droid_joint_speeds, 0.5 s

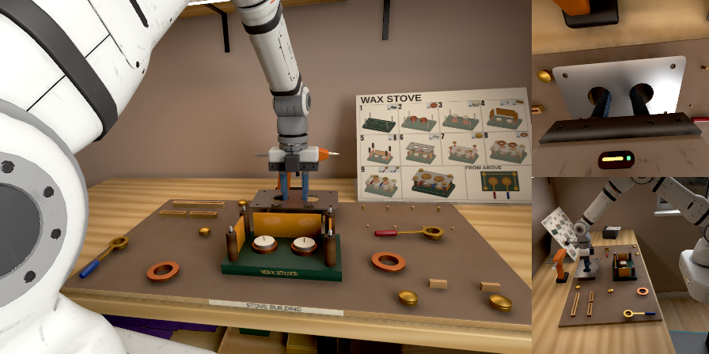R joints 2 49 87 0 45 -10, 671 -25 51, 0 0 -100, 14 -99 0, 35. Torso joints 586. Base. Camera -13 -204 329, 90 33 -30, 32 -94 -6

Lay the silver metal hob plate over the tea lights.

[0.05, -0.49, 0.56, 0.00, -0.07, -0.06, 1.00, 0.000, 0.000, 0.000, 0.000]
